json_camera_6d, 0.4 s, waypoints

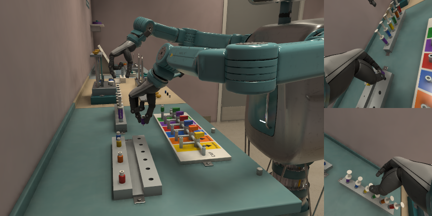R -163 -131 1018, 5 100 3, -98 5 -19, 21, tips 15 22 124, 15 72 125, 6 44 74. L -62 35 825, 0 96 26, 92 10 -39, 1, tips 15 -34 124, 16 -56 125, 7 -44 64. Base. Camera 335, 0 -96 -26
{"right": {"position": [-0.163, -0.131, 1.018], "rotation": [0.190, 0.018, -0.982, -0.981, 0.052, -0.189], "gripper": 0.021, "thumb": [0.015, 0.022, 0.124], "index": [0.015, 0.072, 0.125], "middle": [0.006, 0.044, 0.074]}, "left": {"position": [-0.062, 0.035, 0.825], "rotation": [0.403, -0.243, 0.882, 0.915, 0.103, -0.390], "gripper": 0.001, "thumb": [0.015, -0.034, 0.124], "index": [0.016, -0.056, 0.125], "middle": [0.007, -0.044, 0.064]}, "base": [0.000, 0.000, 0.000]}

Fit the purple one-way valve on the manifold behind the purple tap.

{"right": {"position": [-0.162, -0.130, 1.018], "rotation": [0.184, 0.024, -0.983, -0.982, 0.050, -0.182], "gripper": 0.021, "thumb": [0.015, 0.022, 0.125], "index": [0.015, 0.072, 0.125], "middle": [0.006, 0.044, 0.074]}, "left": {"position": [-0.019, 0.002, 0.916], "rotation": [0.407, -0.247, 0.880, 0.914, 0.113, -0.391], "gripper": 0.000, "thumb": [0.018, -0.059, 0.114], "index": [0.021, -0.031, 0.113], "middle": [0.006, -0.044, 0.064]}, "base": [0.000, -0.001, 0.000]}
